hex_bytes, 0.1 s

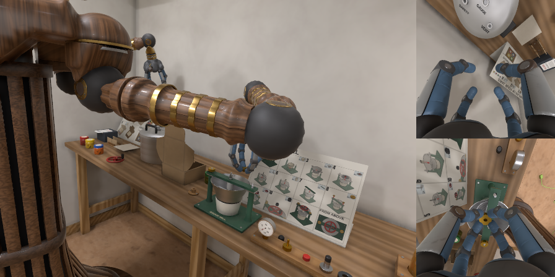R 169 315 834, 0 100 1, -97 0 -23, 22, tips 0 -20 179, 20 -1 178, 0 22 179, -22 0 178. L -329 75 1564, 13 94 31, -64 32 -70, 69, tips 0 45 179, 45 0 179, 0 -44 179, -44 0 178. Base. Camera 1304, 2 25 97, 100 -8 0

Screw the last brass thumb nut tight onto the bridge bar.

8C57E483A7F3815798F6B800800800800800800800800800800800800800800800800800800A52800800800800800800800800800800800800800800800
